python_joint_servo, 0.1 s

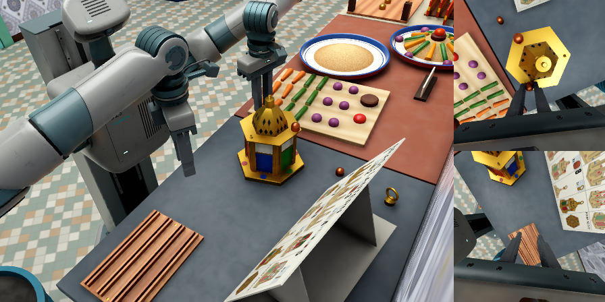R joints 123 29 -83 108 -54 102 23, 454 -98 240, 0 0 -100, 88 -47 0, 42. L joints 134 55 -101 132 -55 93 65, 386 254 152, 0 0 -100, -18 -98 0, 22. Torso joints 487. Base. Camera 939 -449 794, -53 52 -67, 75 66 -8
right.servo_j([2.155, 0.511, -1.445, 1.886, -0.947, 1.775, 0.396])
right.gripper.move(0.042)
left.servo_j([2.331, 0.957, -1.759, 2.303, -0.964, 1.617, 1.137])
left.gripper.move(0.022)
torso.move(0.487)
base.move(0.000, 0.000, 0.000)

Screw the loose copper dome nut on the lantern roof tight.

right.servo_j([2.155, 0.512, -1.445, 1.887, -0.947, 1.774, 0.397])
left.servo_j([2.253, 0.966, -1.663, 2.304, -0.973, 1.660, 0.573])
left.gripper.move(0.016)
